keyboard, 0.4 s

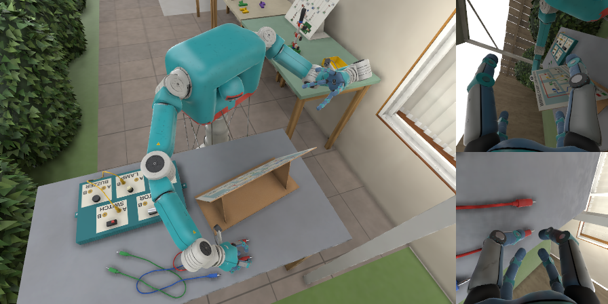R 74 837 175, 66 74 13, 65 -48 -59, 34, tips 0 -24 123, 23 0 123, 0 23 123, -23 0 123. L 348 520 680, -87 7 -49, -42 42 80, 126, tips 0 73 123, 73 0 123, 0 -73 123, -73 0 123. Base. Camera 880, 2 80 60, 100 -3 0

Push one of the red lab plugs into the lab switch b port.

R> d7 f20 w1 x1
